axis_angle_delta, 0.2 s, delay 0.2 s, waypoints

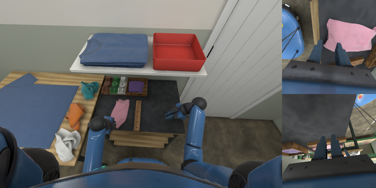R 430 -157 89, 0 60 -80, -100 0 0, 15. L 362 206 60, 32 -5 -95, 94 -14 32, 36. Head 3 54. Camera 103 4 794, 58 3 -81, 5 -100 0

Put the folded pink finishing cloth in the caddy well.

right position: 0.0 0.0 0.0; rotation: -0.84 -0.39 -0.37 0.2
left position: 0.6 0.5 -1.6; rotation: -0.28 0.95 -0.15 0.4; gripper: 3.3
head: 0.1 0.0
